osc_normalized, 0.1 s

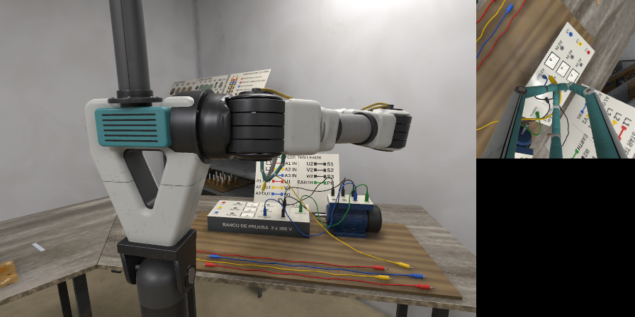R 619 -127 1141, 18 33 -93, 97 11 23, 0, tips 0 -1 199, 3 5 201, -5 4 201. Base. Camera -462 -307 1461, 94 26 -21, 26 -97 -3

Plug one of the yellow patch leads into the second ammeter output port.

[0.041, -0.011, -0.008, -0.031, -0.069, 0.091, 0.29, 0.000, 0.000, 0.000, 0.000, 0.000, 0.000, 0.000, 0.000, 0.000, 0.000, 0.000, 0.000]
